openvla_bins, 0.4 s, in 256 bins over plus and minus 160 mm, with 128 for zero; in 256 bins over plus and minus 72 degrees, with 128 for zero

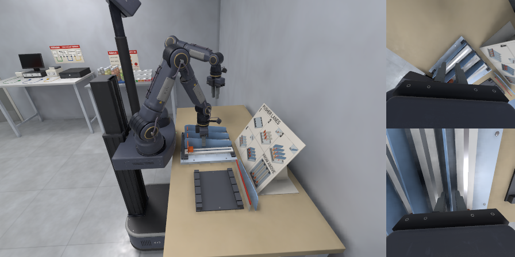R 61 84 1086, 4 86 50, 4 50 -87, 22. L 140 -205 1159, 3 86 50, 65 36 -67, 22. Base. Camera 1500, -4 -86 -50

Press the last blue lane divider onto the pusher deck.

132 95 97 128 122 125 30 128 128 128 128 128 128 50 128 128 128
